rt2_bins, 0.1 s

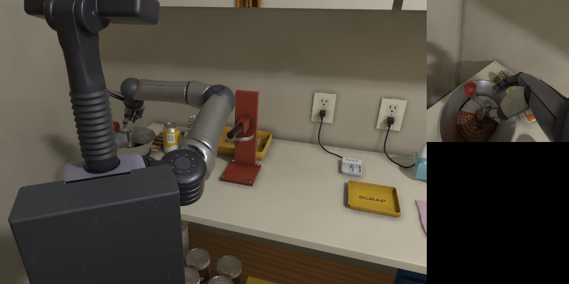R 610 -76 196, 21 34 -92, 85 -53 0, 38, tips 13 14 104, 20 64 106, 6 65 106, -9 34 55. Base. Camera -572 -48 671, 86 -25 -44, -28 -96 -2

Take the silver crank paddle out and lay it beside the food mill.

0 128 128 128 128 128 128 137 128 128 128 128 128 128 128 128 128 128 128 128 128 128 128
